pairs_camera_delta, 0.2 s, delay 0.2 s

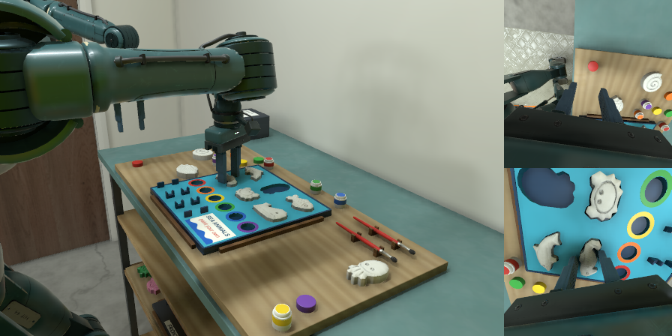R -55 15 981, -1 93 37, -58 30 -76, 38. L -303 -106 1045, -1 93 38, 91 -15 38, 41. Base. Camera 431, 1 -93 -38

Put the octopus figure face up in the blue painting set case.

R: position x=+25 y=-29 z=-49 rotation rx=-0.2 ry=-4.5 rz=-1.4 grip=+16 | L: position x=+0 y=+0 z=+0 | base forward=+0 left=+0 turn_left=+0.0
